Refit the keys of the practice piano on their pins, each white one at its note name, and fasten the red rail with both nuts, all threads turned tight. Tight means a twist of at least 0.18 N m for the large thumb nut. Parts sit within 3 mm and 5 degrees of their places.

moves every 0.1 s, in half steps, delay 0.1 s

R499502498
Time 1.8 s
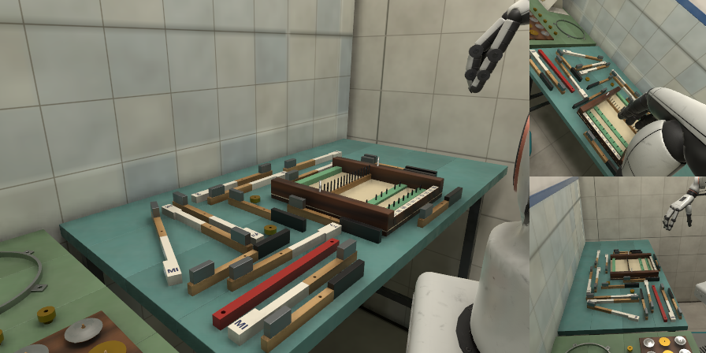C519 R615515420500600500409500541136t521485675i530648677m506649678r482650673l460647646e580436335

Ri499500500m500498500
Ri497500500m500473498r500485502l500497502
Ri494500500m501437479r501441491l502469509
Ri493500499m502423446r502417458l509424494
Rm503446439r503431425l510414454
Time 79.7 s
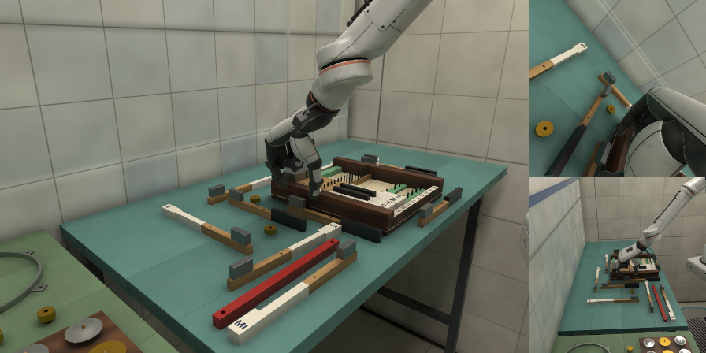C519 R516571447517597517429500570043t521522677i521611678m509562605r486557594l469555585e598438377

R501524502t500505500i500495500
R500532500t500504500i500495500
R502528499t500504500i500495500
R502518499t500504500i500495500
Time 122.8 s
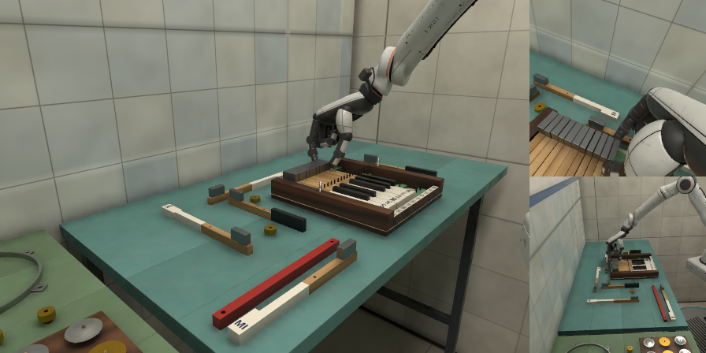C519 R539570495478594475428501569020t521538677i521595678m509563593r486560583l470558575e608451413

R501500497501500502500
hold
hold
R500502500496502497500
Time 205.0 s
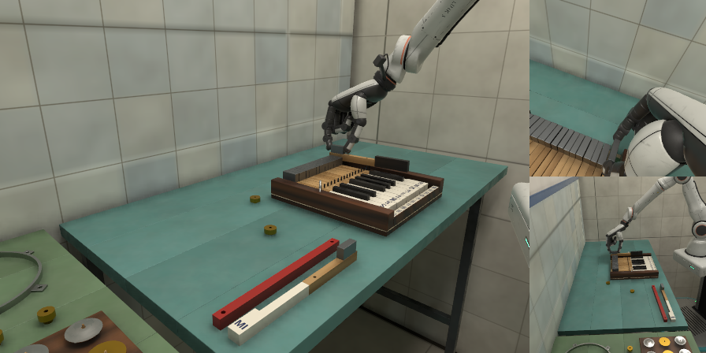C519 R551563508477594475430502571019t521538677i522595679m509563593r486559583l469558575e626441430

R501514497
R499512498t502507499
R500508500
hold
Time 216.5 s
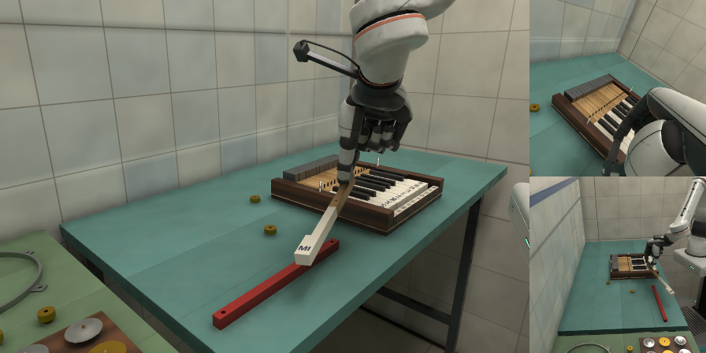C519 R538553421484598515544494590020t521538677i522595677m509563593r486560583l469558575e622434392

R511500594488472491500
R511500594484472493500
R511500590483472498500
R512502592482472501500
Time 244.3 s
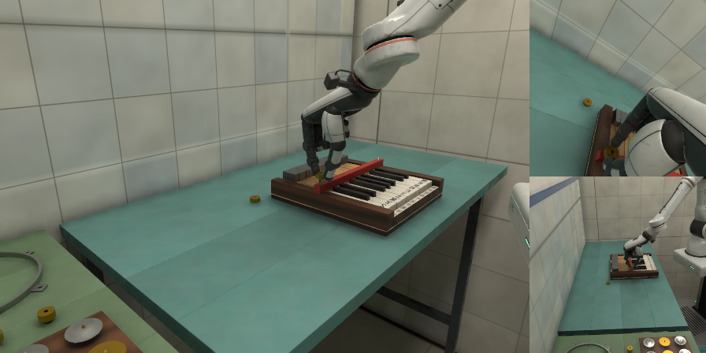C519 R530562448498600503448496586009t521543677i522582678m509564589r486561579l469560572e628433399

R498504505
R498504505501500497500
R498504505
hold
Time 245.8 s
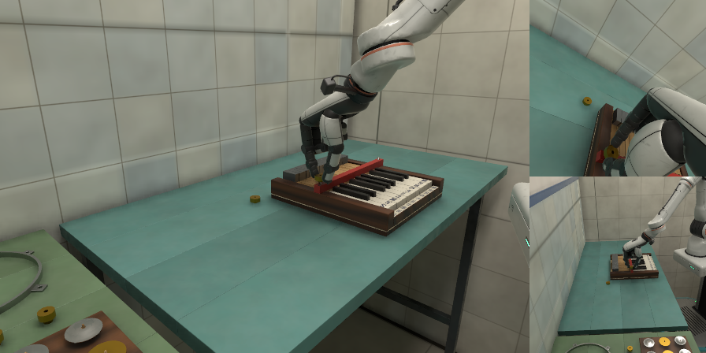C519 R529564449499600503448497586009t521543677i522582678m509564589r486561579l469560572e626433400

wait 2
Rt501508498i502492497m500500502r500499501l500500501
Rt500496500i500504500m500500503r500499503l500499502
Rt498496500i502505500m500499504r500499503l501499503
R501502502t492498500i507502500m500499503r500500503l501499503
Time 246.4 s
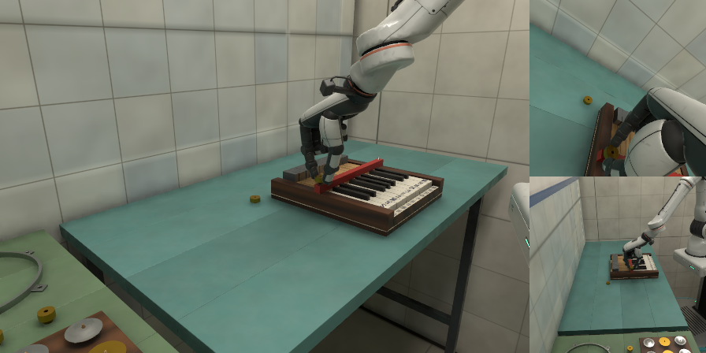C519 R529565449500600503448497586011t521542677i523583678m509564591r486560581l468559573e625434400

Rt486503500i513497500m500500503r500500503l501500503
Rt484507500i514493500m500500503
Rt490509500i509492500r500499502l500500502
R500502500t499510500i501490499m500500502
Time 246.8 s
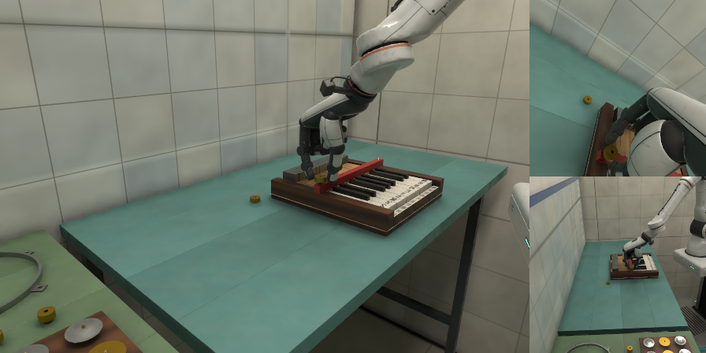C519 R529565450500600503448497586010t507542677i536582678m509564595r486560585l469559577e625434400

Rt508513499i494487497r500500501
Rt512514498i492485495r500500501
Rt514508499i494488496m500500501l501500501
Ri495489496r500500501
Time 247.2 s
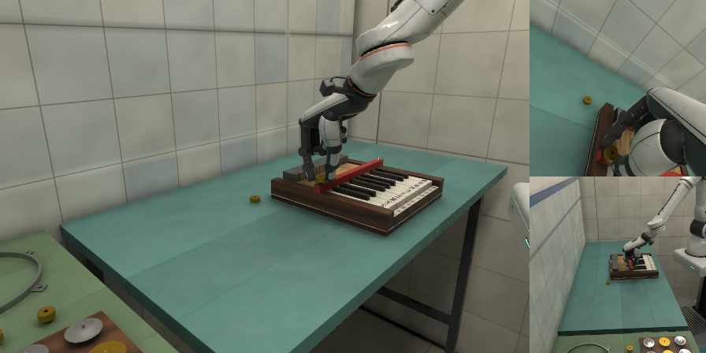C519 R529565450500600503448497586000t506550677i537576679m509564597r486560586l469558578e625434400

Rt514509498i494489495
Rt514510497i493488494m500500501
Rt515511497i493488494
Rt515513496i493487494
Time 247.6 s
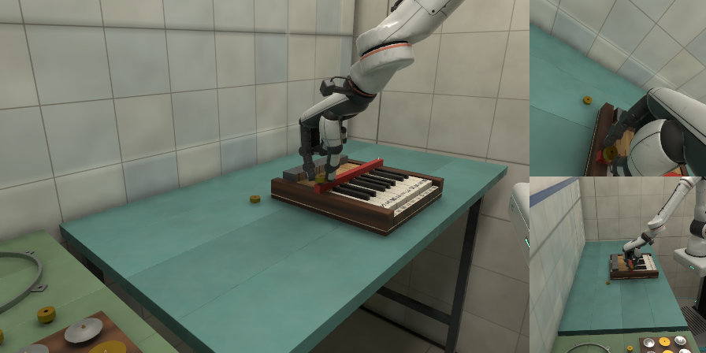C519 R529565450500600503448497586002t508547677i535577679m509564598r486560587l469558579e625434400

Rt515514496r500500501
Rt514516495i496485494
hold
Rt504499500i498501500
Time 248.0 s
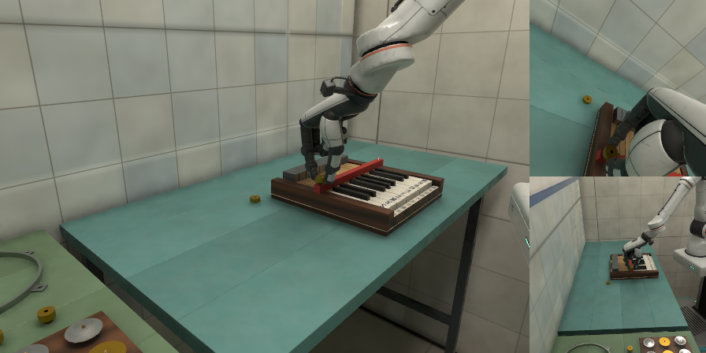C519 R530565450500600503448497586008t516543677i526581679m509564598r486560588l469558579e625434400

Rt502496500i500504500l500499501
Rt501496500i501505500
Rt496498499i504502499
Rt489502500i510498500
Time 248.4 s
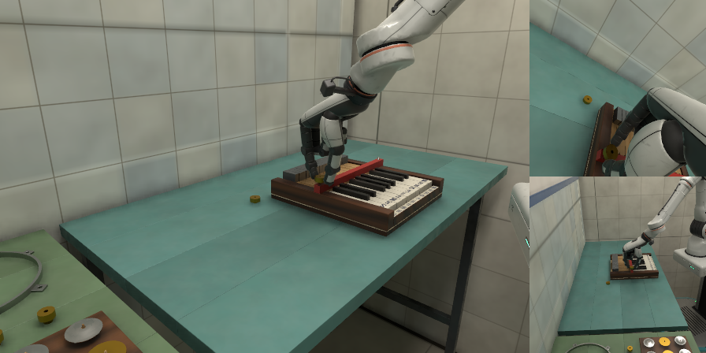C519 R529565450500600503448497586014t521539677i523585679m509564598r486560588l469557580e625434400

Rt484507500i514494500
Rt487509500i513492500
Rt495510500i505491499
Rt506512499i497488497
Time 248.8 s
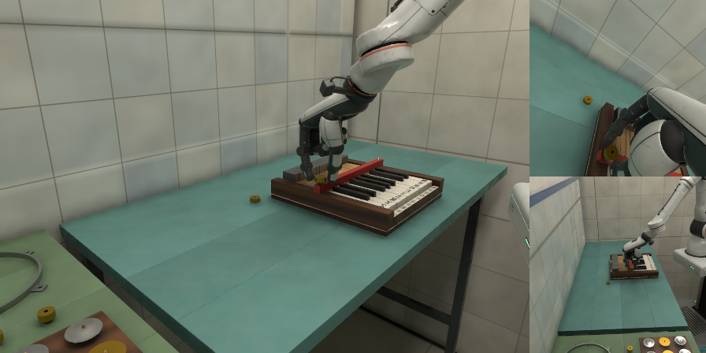C519 R529565449500600503448497586009t507542677i536582679m509564598r486560588l469557580e625434400

Rt512514498i492485495
Rt514509499i493488496
Ri493488496
Rt514509499
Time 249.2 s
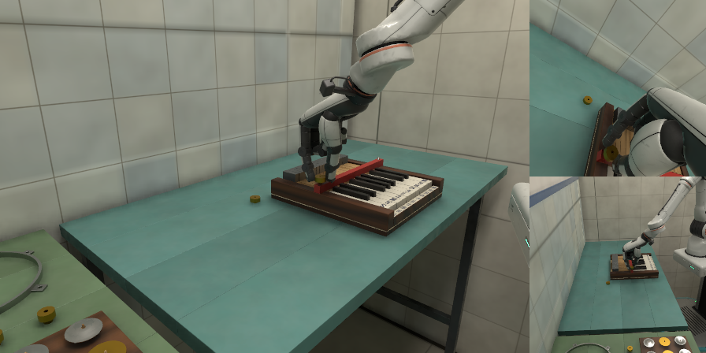C519 R529565450500600503448497586000t506550677i538576678m509564598r486560588l469557580e625434400

Rt513510497i493487494
Rt513511497i493487494
Rt513513496i493487494
Rt513514496i494486494
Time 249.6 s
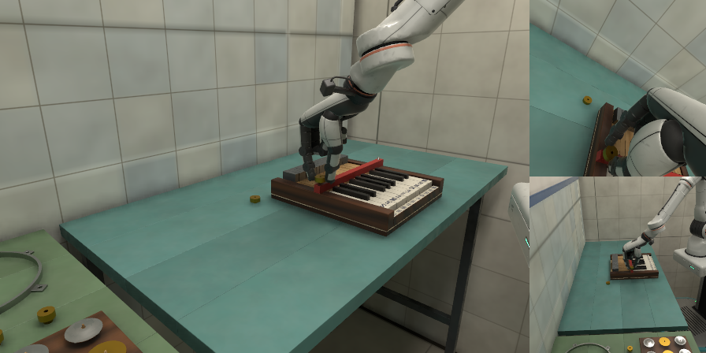C519 R529565450500600503448497586005t512545677i532579679m509564598r486560588l469557580e625434400

Rt512516495
Rt511517495i498484494
Rt503500499i497500499
Rt502497499i498503499
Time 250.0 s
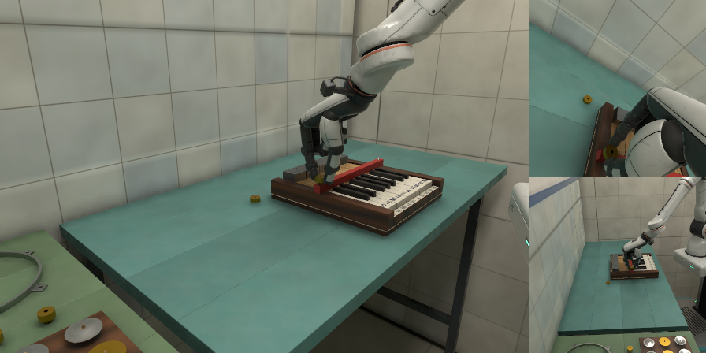C519 R530565450500600503448497586009t519543677i525582679m509564598r486560588l469557580e625434400

Rt501496499i499505499
Rt498497500i502503500
Rt491500500i508501500
Rt486505500i514496500
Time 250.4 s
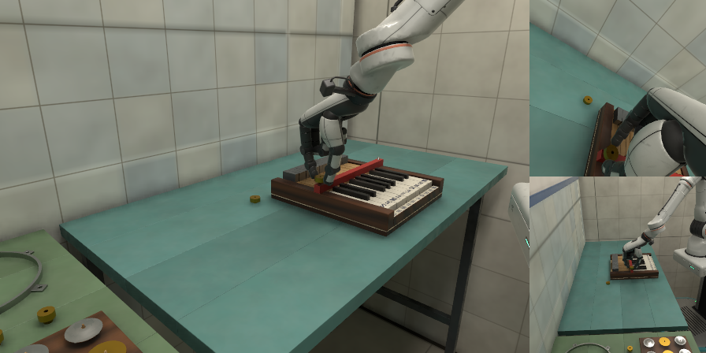C519 R529565450500600503448497586014t521539676i523585678m509564598r486560588l469557580e625434400

Rt485509500i514492500
Rt491509500i508491500
Rt501511500i500489499
Rt510514499i494486496
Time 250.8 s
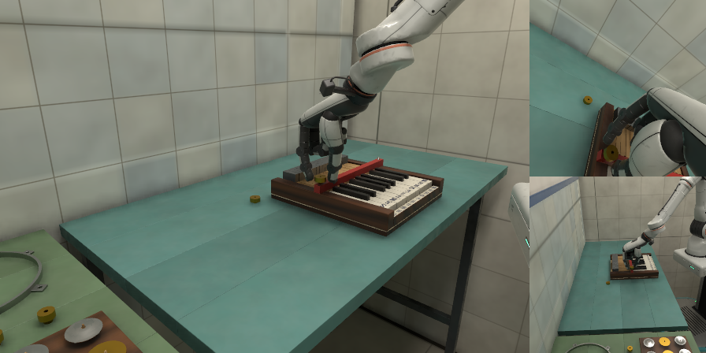C519 R529565450500600503448497586004t503546677i539579678m509564598r486560588l469557580e625434400

Rt512514498i492485495
Rt513508499i493489496
Rt514508499
Rt514508498i494489495
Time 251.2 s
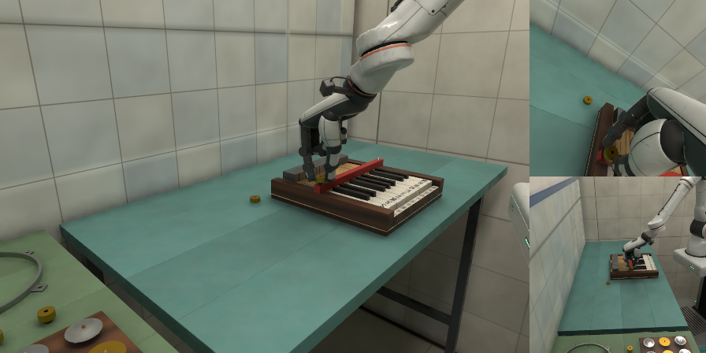C519 R529565450500600503448497586000t506550677i536576679m509564598r486560588l469557580e625434400

Rt514510497i494488494
Rt515512496i494488493
Rt515513496i494487494
Rt514515496i494486494
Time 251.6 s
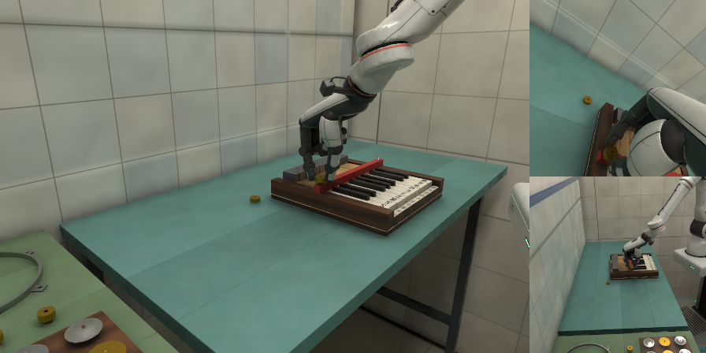C519 R529565450500600503448497586005t511545677i532579679m509564598r486560588l469557580e625434400

Rt513516495
Rt511517495
Rt503499500i498502500
Rt501496500i499505500
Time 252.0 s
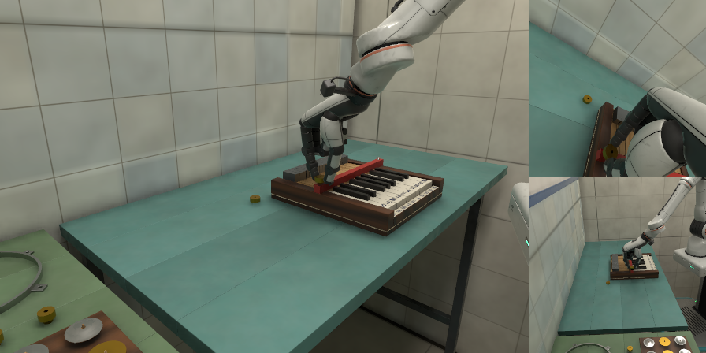C519 R530565450500600503448497586009t519543677i523582678m509564598r486560588l469557580e625434400

Rt500496500i500504500
Rt495498500i506502500
Rt488503500i512498500
Rt485507500i515493500
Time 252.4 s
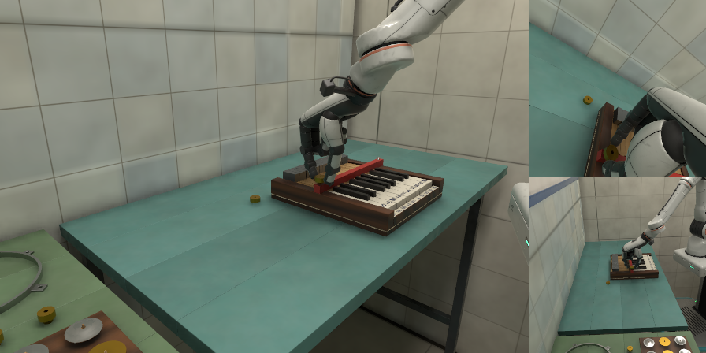C519 R529565450500600503448497586015t519538677i524586678m509564598r486560588l469557580e625434400

Rt489509500i511491500
Rt497510500i503491499
Rt507513499i496488497
Rt512515498i492485495
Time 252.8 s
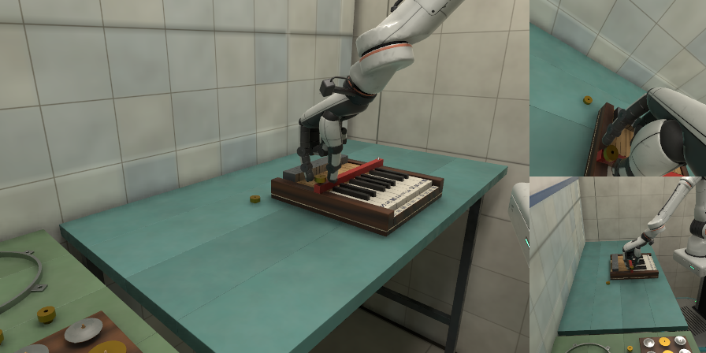C519 R529565450500600503448497586004t504546677i540578679m509564598r486560588l469557580e625434400

Rt514509499i493487496
hold
Rt514509498i493488495
Rt514510497i493488494
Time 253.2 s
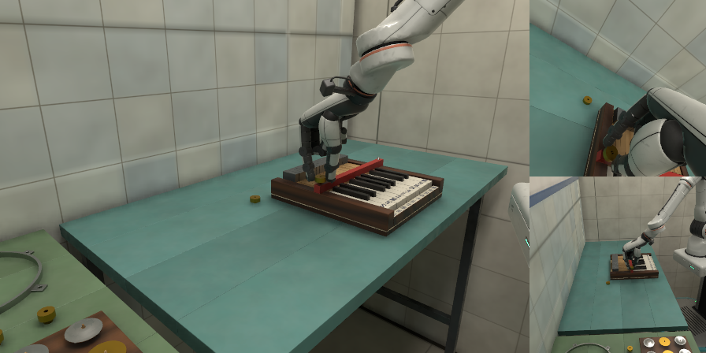C519 R529565450500600503448497586000t507549677i537577679m509564598r486560588l469557580e625434400

Rt515511496i493487493
Rt514513496i494486494
Rt513514496i494485494
Rt511516495i495485494
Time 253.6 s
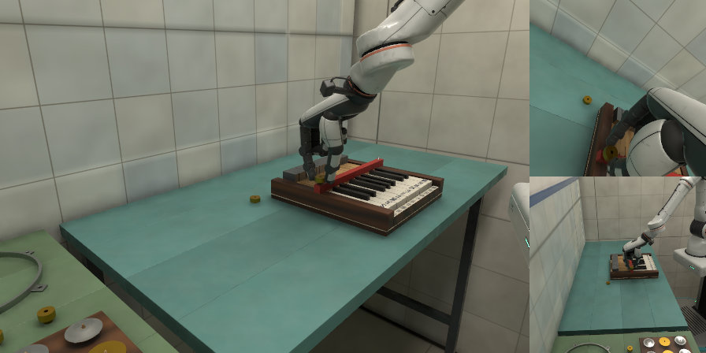C519 R529565450500600503448497586007t514544677i530581679m509564598r486560588l469557580e625434400

Rt510517495
Rt503500499i498501499
Rt501497500i500504500
Rt500496500i500504500
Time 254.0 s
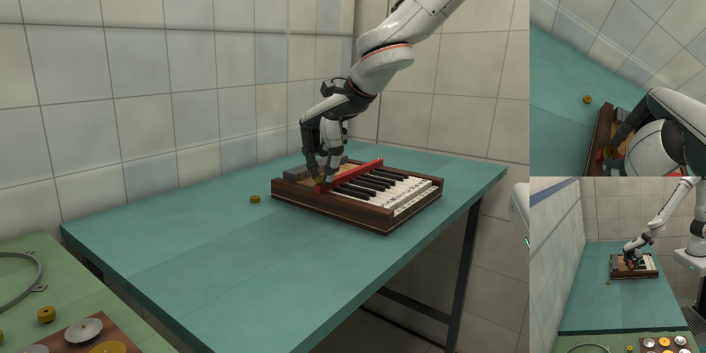C519 R530565450500600503448497586010t521542677i523582679m509564598r486560588l469557580e625434400

Rt496498500i503503500
Rt490501500i510499500
Rt485506500i514495500
Rt486509500i514492500
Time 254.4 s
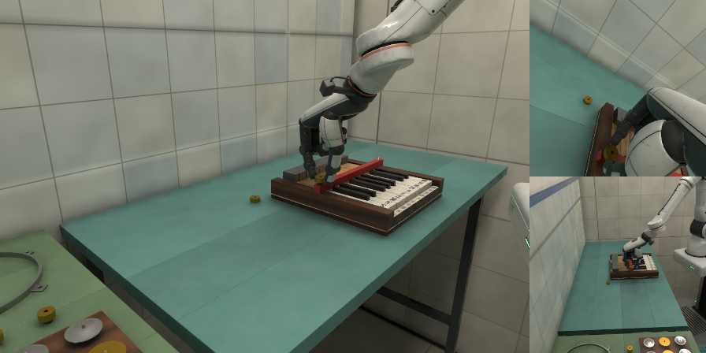C519 R529565450500600503448497586015t516539677i527586679m509564598r486560588l469557580e625434400

Rt493509499i506492499
Rt503511499i498489498
Rt511514498i493485495
Rt512513498i492485495
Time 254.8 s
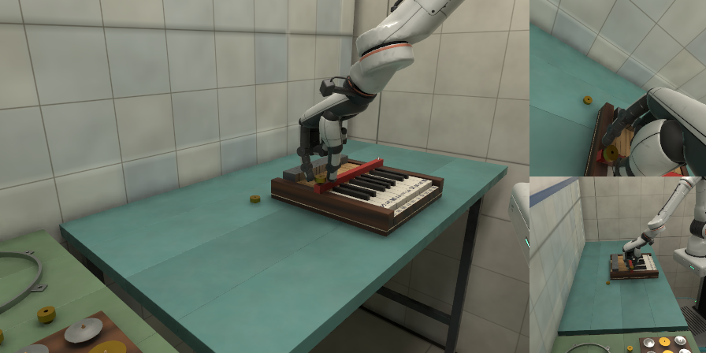C519 R529565450500600503448497586001t504548677i539577678m509564598r486560588l469557580e625434400

Rt513508499i494489496
Rt513508499i493489496
Rt514509498i494489495
Rt514510497i493488494
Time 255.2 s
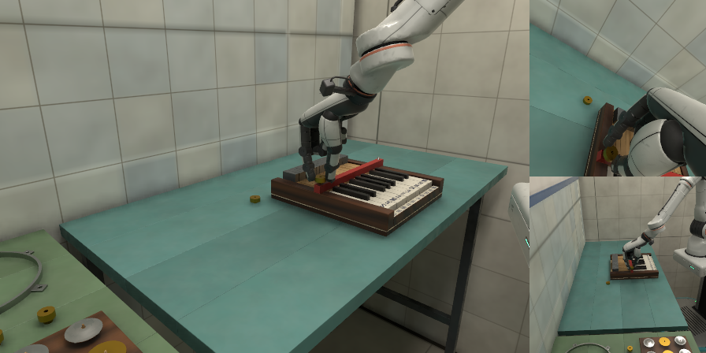C519 R529565450500600503448497586000t507549677i536576679m509564598r486560588l469557580e625434400

Rt515512496i494488494
Rt515513496i494487494
Rt514515496i495486494
Rt513517495
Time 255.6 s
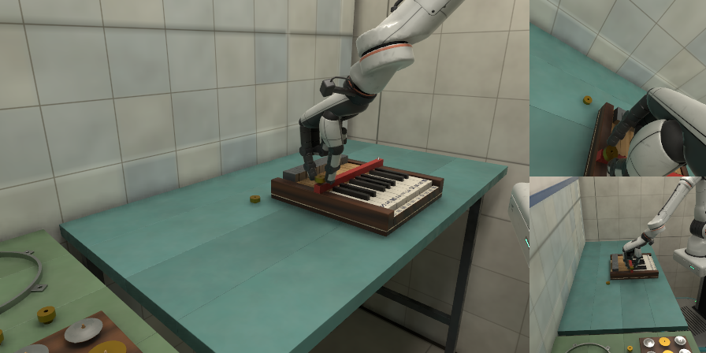C519 R529565450500600503448497586008t514544677i528581679m509564598r486560588l469557580e625434400

hold
Rt502498500i499502500
Rt501495500i500505500
Rt499496500i502504500
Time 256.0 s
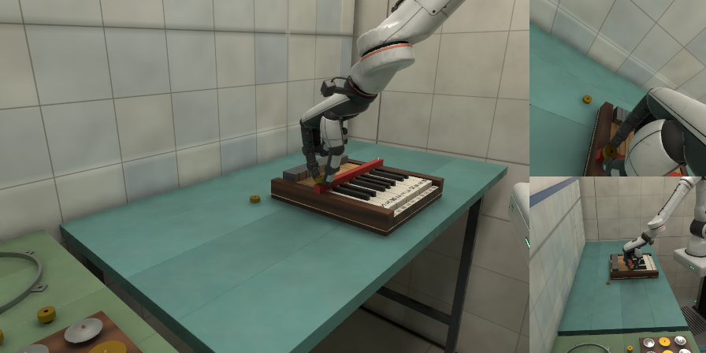C519 R530565450500600503448497586010t521542677i523582679m509564598r486560588l469557580e625434400

Rt493499500i507501500
Rt487504500i513497500
Rt484508500i514493500
Rt490509499i510492499
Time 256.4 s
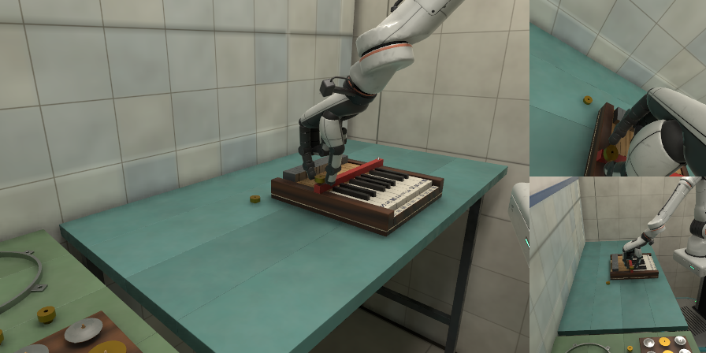C519 R529565450500600503448497586014t513539677i530585679m509564598r486560588l469557580e625434400

Rt499511499i501490498
Rt508513499i494487497
Rt512514498i492484495
Rt514509499i494488496
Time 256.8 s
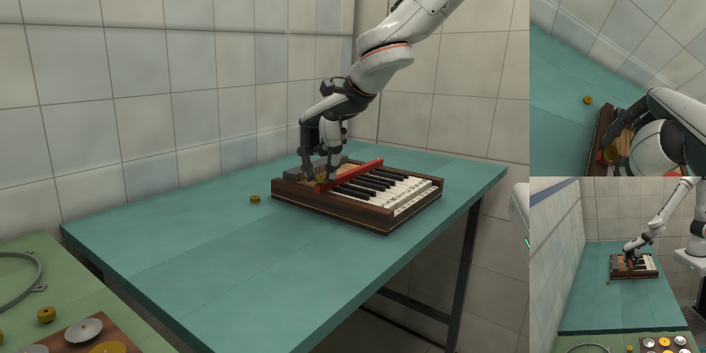C519 R529565450500600503448497586000t505549676i539577678m509564598r486560588l469557580e625434400

Ri494488495
Rt514509499i493488495
Rt514510497i493488494
Rt514512497i493487494
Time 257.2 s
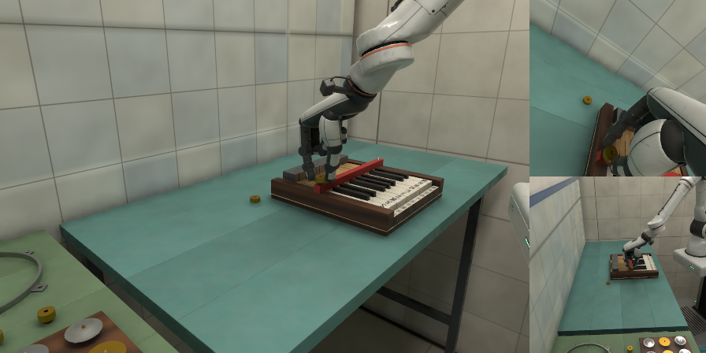C519 R529565450500600503448497586002t509547677i535578679m509564598r486560588l469557580e625434400

Rt514513496i494486494
Rt513515495i495485494
Rt512516495i496485494
hold
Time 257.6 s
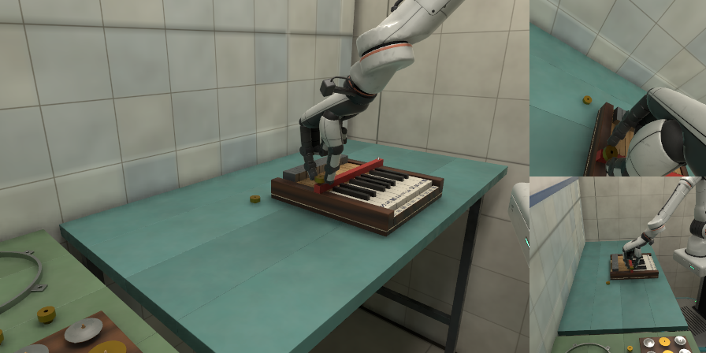C519 R529565450500600503448497586008t516543677i528581679m509564598r486560588l469557580e625434400

Rt503499499i497501499
Rt501496500i499504500
Rt500496500i500504500
R500502500t496498500i505502500
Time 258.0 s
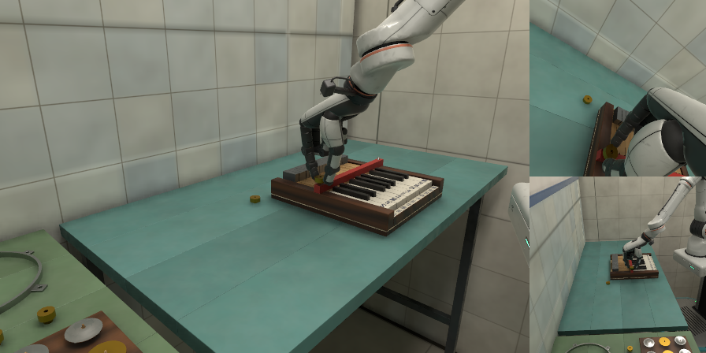C519 R529565450500600503448497586012t521540677i523584678m509564598r486560588l469557580e625434400

Rt489502500i511499500
Rt484506500i514494500
Rt486509500i512492500
Rt495510499i505491499
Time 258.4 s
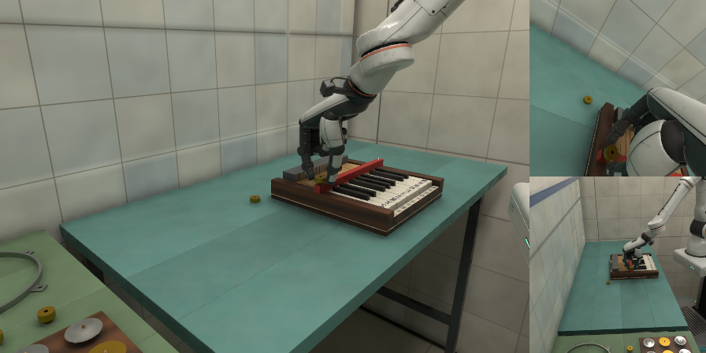C519 R529565450500600503448497586013t513540677i531585679m509564598r486560588l469557580e625434400

Rt505512499i497488497
Rt511514498i492485495
Rt514508499i493488496
Rt513508499
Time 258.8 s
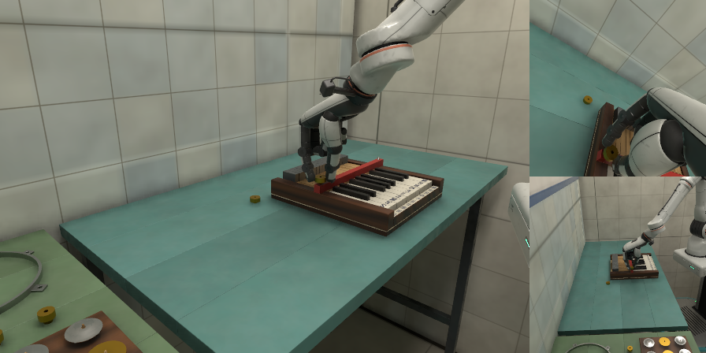C519 R529565450500600503448497586000t506550677i538575678m509564598r486560588l469557580e625434400

Rt513508499i494489496
Rt513510498i493488495
Rt514510497i493488494
Rt515512496i494487493
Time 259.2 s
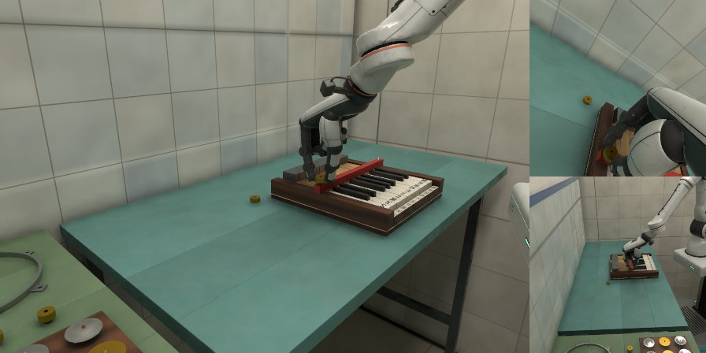C519 R529565450500600503448497586002t509547677i534578679m509564598r486560588l469557580e625434400

Rt515514496i494486494
Ri495485494
Rt512516495i496485494
Rt505500499i497500499
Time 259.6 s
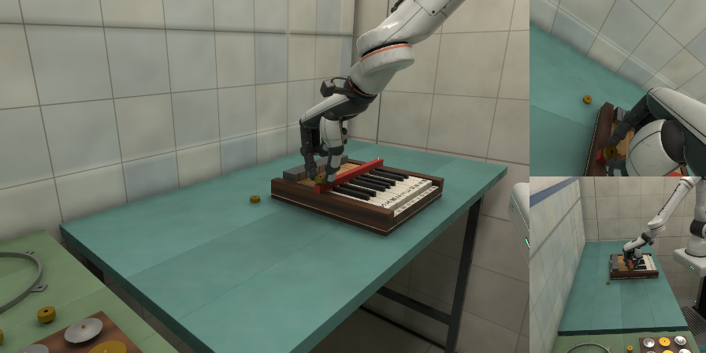C519 R530565450500600503448497586008t515543677i527581679m509564598r486560588l469557580e625434400

Rt503497499i499503499
Rt501496500i500504500
Rt499497500i503503500
Rt492500500i509500500
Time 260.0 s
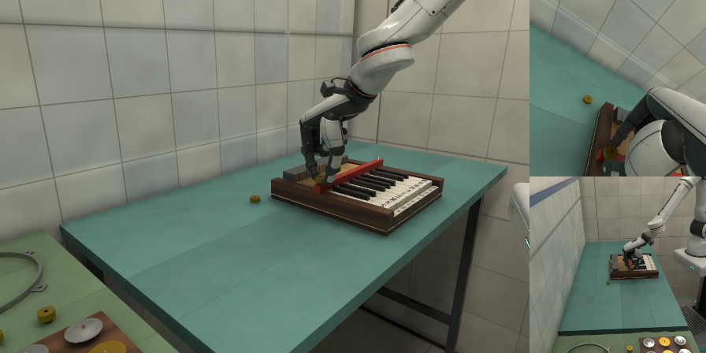C519 R530565450500600503448497586013t520540677i523584678m509564599r486560588l469557580e625434400

Rt486505500i514496500
Rt485509500i514492500
Rt491509500i508492500
Rt501511499i499490498
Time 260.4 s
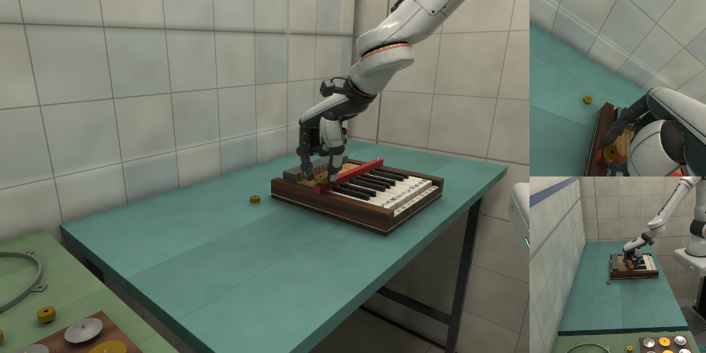C519 R529565450500600503448497586009t507543677i537582678m509564598r486560588l469557580e625434400

Rt509513499i493486496
Rt512514498i492484495
Rt513509499i493488496
Rt514508499
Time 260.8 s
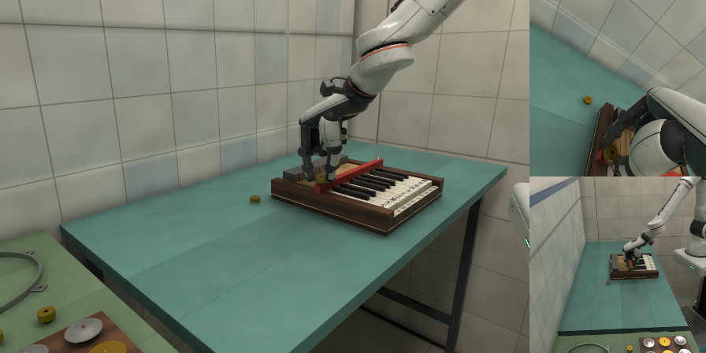C519 R529565450500600503448497586000t506550677i538576679m509564598r486560588l469557580e625434400

Rt514509498i493488494
Rt514510497i493487494
Rt514512496
Rt514513496i494486494
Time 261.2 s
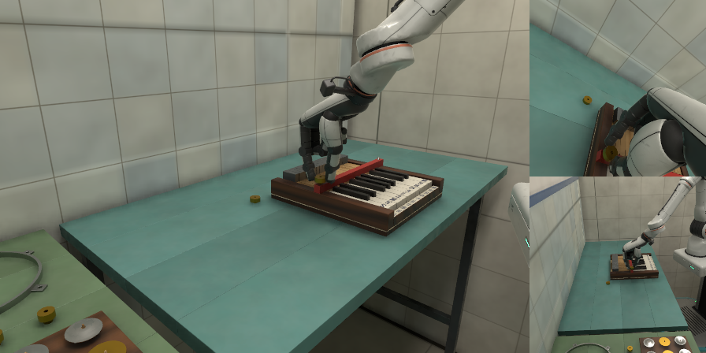C519 R529565450500600503448497586003t510547677i534579679m509564598r486560588l469557580e625434400

Rt513515496i495485494
Ri496484494
Rt509517495
Rt502499499i498501499
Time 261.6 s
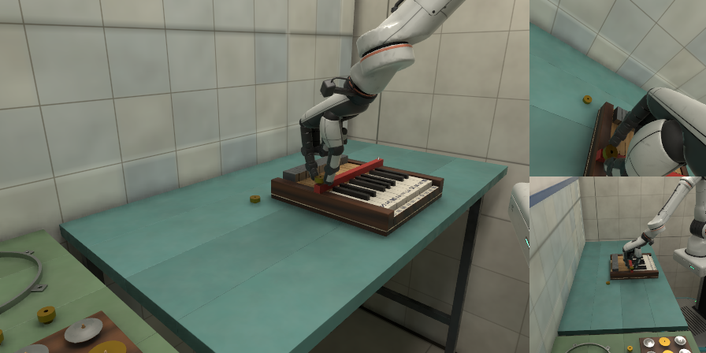C519 R530565450500600503448497586009t519543677i524582679m509564598r486560588l469557580e625434400

Rt501496499i500504499
Rt499496499i501504499
Rt494498500i506502500
Rt487503500i511498500
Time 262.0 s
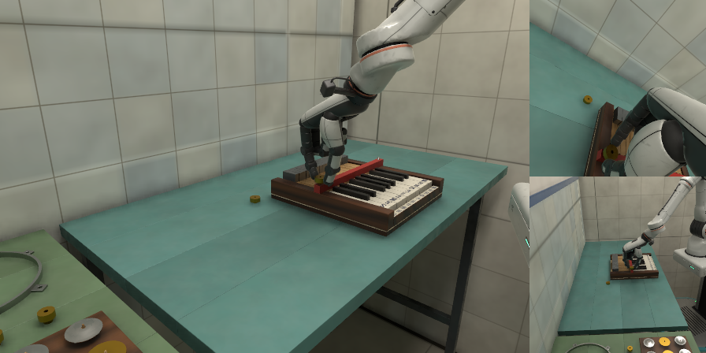C519 R529565450500600503448497586013t521540677i523584678m509564598r486560588l469557580e625434400

Rt484507500i514493500
Rt488509500i511492500
Rt497510500i503491499
Rt507513499i496488497
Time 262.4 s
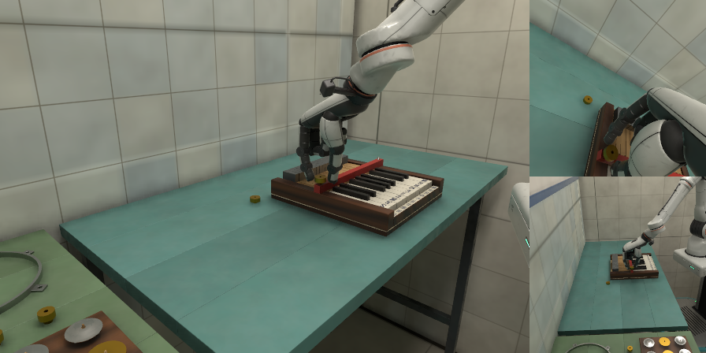C519 R529565450500600503448497586006t504544677i539580678m509564598r486560588l469557580e625434400

Rt512514498i492485495
Rt514508499i494488496
Ri494489496
Rt514508499
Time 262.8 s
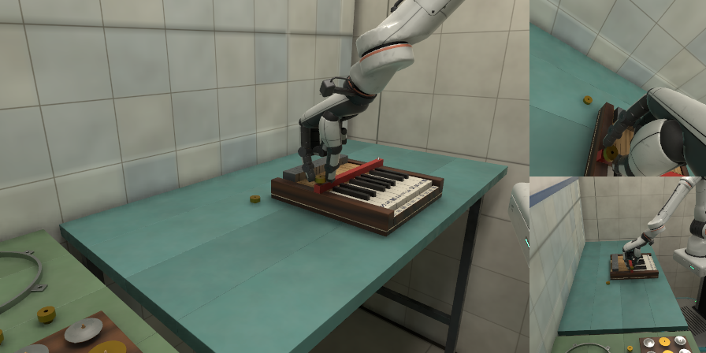C519 R529565450500600503448497586000t506550677i537576678m509564598r486560588l469557580e625434400

Rt514510498i493488495
Rt514511497i493488494
Rt515512496i493487494
Rt515514496i494486494
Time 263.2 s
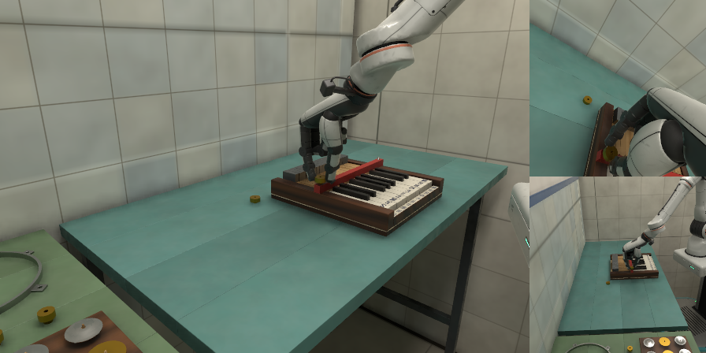C519 R529565450500600503448497586003t510547677i533578679m509564598r486560588l469557580e625434400

Rt514515495i496485494
Rt512517495i498485494
Rt504500499i497501499
Rt502497500i499504500
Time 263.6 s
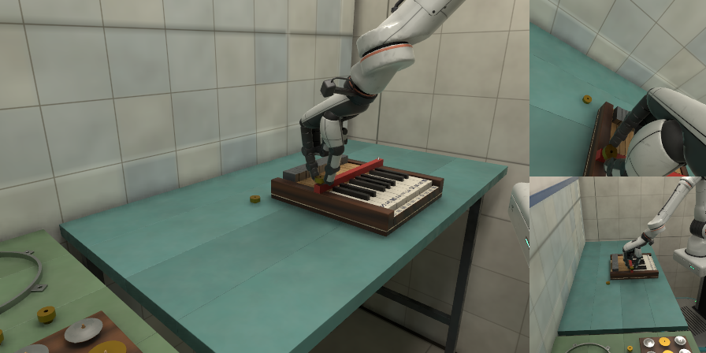C519 R530565450500600503448497586009t519543677i524582679m509564598r486560588l469557580e625434400

Rt501496500i500505500
Rt498497500i504503500
Rt491501500i510499500
Rt485506500i514494500
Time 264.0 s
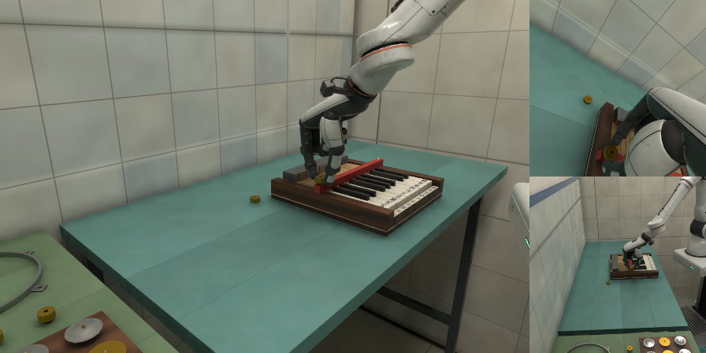C519 R529565450500600503448497586015t520539677i523586678m509564598r486560588l469557580e625434400

Rt485509500i513492500
Rt493509499i506491499
Rt503511499i498489498
Rt511514499i493485496
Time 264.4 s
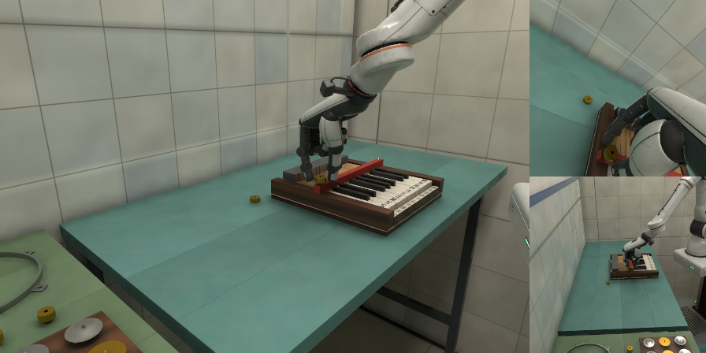C519 R529565450500600503448497586003t503547677i540578678m509564598r486560588l469557580e625434400

Rt512514498i492484495
Rt514508499i493488495
Ri493488495
Rt515509498i493488494
